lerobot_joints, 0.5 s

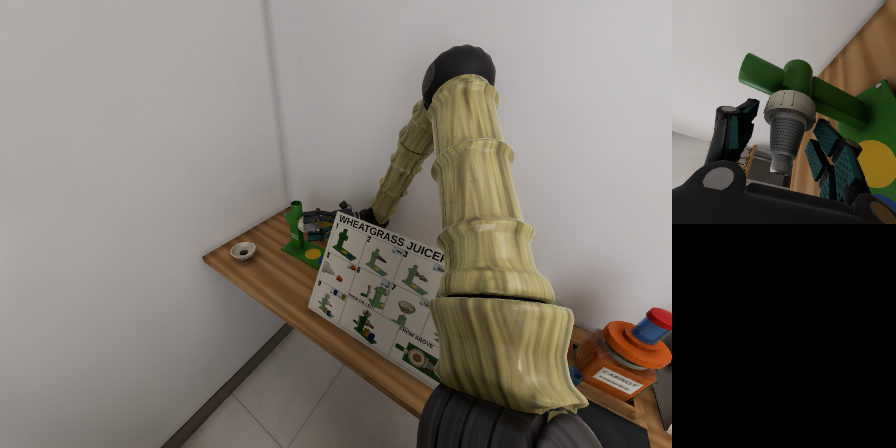R joints 136 37 -19 103 80 -76 105, 729 -439 135, 59 80 -11, 5 -18 -98, 72. Torso joints 649. Base. Head -39 34. Camera 119 -58 635, 64 -52 -57, -63 -78 0
{"j1.pos": 136.0, "j2.pos": 36.9, "j3.pos": -19.2, "j4.pos": 103.5, "j5.pos": 79.9, "j6.pos": -75.8, "j7.pos": 105.4, "grip.pos": 64, "t1.pos": 648.6, "forward.pos": 0.0, "left.pos": 0.0, "turn_left.pos": 0.0, "pan.pos": -39.2, "tilt.pos": 34.3}

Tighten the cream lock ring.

{"j1.pos": 142.3, "j2.pos": 25.5, "j3.pos": -25.3, "j4.pos": 110.7, "j5.pos": 85.5, "j6.pos": -56.8, "j7.pos": 77.9, "grip.pos": 64, "t1.pos": 649.5, "forward.pos": 0.0, "left.pos": 0.0, "turn_left.pos": 0.0, "pan.pos": -39.1, "tilt.pos": 34.3}
